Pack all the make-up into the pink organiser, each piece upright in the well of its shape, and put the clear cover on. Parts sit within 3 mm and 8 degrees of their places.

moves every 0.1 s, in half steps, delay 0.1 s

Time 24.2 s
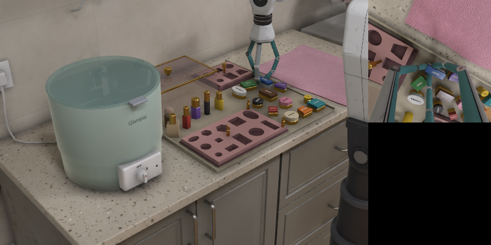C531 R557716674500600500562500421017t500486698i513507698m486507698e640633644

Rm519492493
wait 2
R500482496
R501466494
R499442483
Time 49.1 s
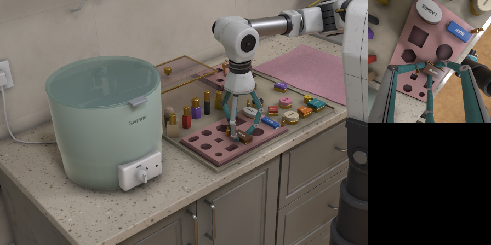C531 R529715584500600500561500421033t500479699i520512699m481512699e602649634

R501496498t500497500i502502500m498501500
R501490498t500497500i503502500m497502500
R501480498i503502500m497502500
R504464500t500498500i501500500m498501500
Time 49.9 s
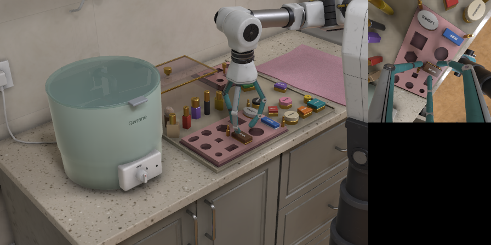C531 R533707589500600500561500421045t500471699i525515699m475515699e607645637

R585478595
R590490601t500499501
R592494602
R591496604
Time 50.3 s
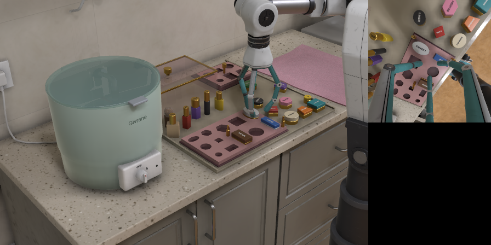C531 R547704605500600500561500421047t500470700i526515700m475515699e627639643

R591496604
R589498603e629446500
R589504600
R580512592
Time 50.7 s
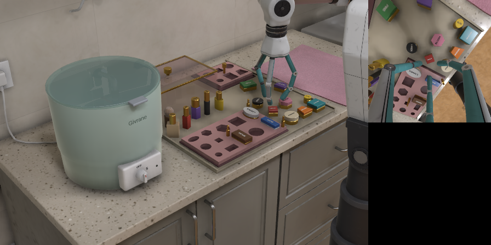C531 R562704622500600500561500421047t500470700i526515700m475515699e648631643

R567520577
R547528553
R528530531
R511522512
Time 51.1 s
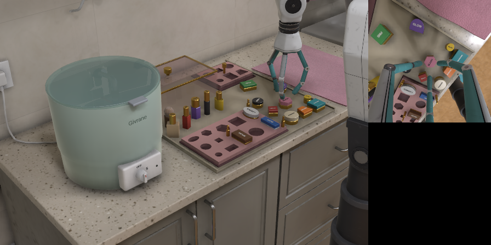C531 R571709632500600499562500421047t500470700i526515700m475515699e659627641

hold
hold
R500500496
hold
hold
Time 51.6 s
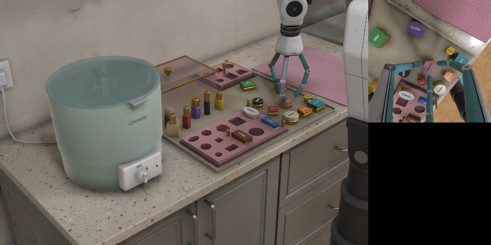C531 R571710633500600500561500421047t500470700i526515700m475515699e659627641

hold
R499504497
R499512497500498500500
R499520497
R502526497
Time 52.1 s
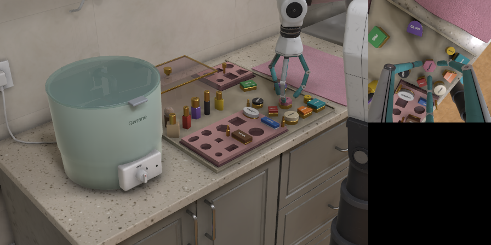C531 R571713633500600500562500422047t500470700i526515700m475515699e659628641

R502524497
R501520498
R499512497502498501500
hold
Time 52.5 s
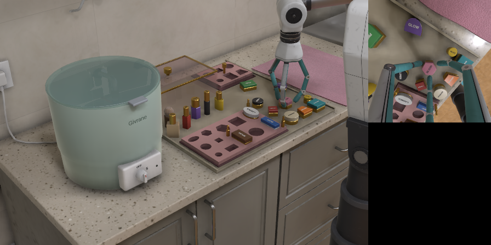C531 R571716633500600500562500422047t500470700i526515700m475515699e659629641

hold
Rt500504500i497498500m501499501
Rt500506500i495497500m506496501
Rt500506500i495497500m508495501
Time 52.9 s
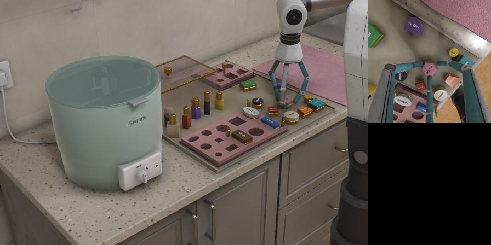C531 R571716633500600500563500422041t500474700i523514700m476514700e659629640

Rt500506500i495497500m505497500
Rt500502499i498499499m502499499
Rt500507498i492495498m508495497
Rt500511496i487492495m514491494
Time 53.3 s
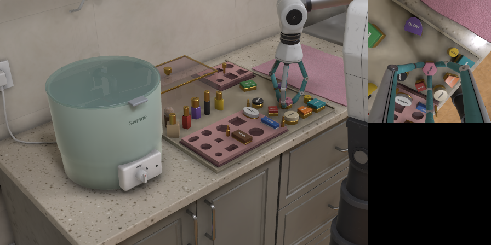C531 R571716633500600500563500422034t500477700i520512700m480512700e659629640

Ri486492495m514491495
hold
hold
R499484497m514492496
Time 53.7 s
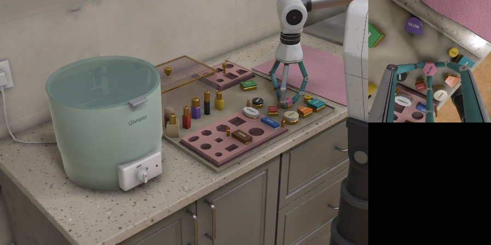C531 R571716633500600500563500422032t500478699i519512699m481511699e659629640

R496466495
R484444488
R468430475
R442430457
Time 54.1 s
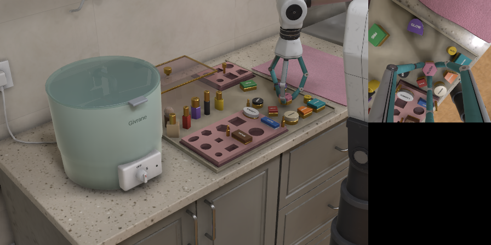C531 R569710631499600500563501422032t500478699i519512699m481511699e657628641

R417438441
R397454427e383524517
R389468421
R386482418
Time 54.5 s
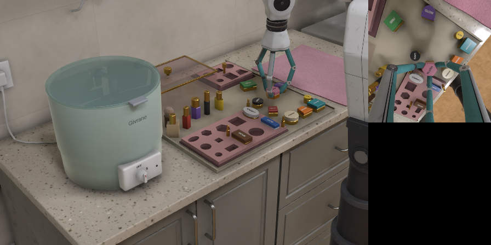C531 R555702622500600500563500422032t500478699i519512699m481511699e640632644

R385490417
R385496417
R384500418
R387506420
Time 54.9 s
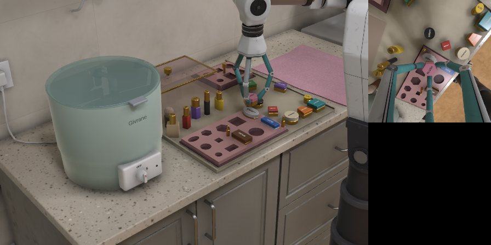C531 R536701609500600500563500422032t500478699i519512699m481511699e617637643

R397514424
R417526437
R440536453
R463538472
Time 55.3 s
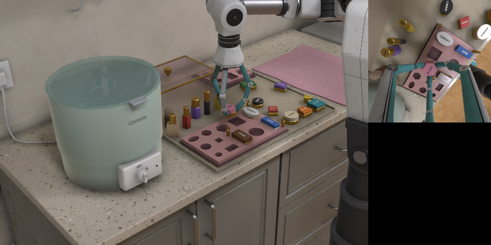C531 R521705599500600500563500422032t500478699i519512699m481511699e600641637

R483536485
R494524494
hold
hold
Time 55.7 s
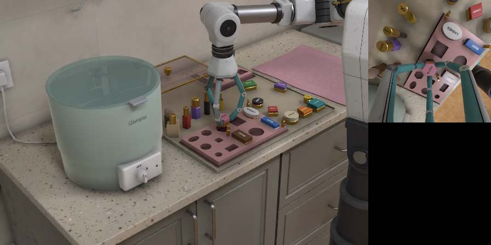C531 R519710597500600500563500422032t500478699i519512699m481511699e599643636

hold
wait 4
R501500498
R501504498
R502508497
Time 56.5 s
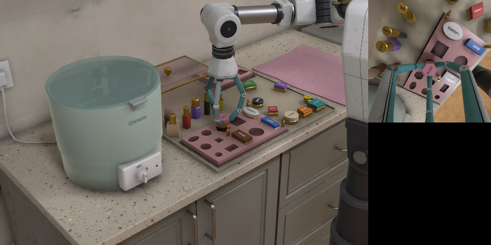C531 R519710597500600500563500422032t500478699i519512699m481511699e599644636

R500510496
R499512497
R499512497
R499512497
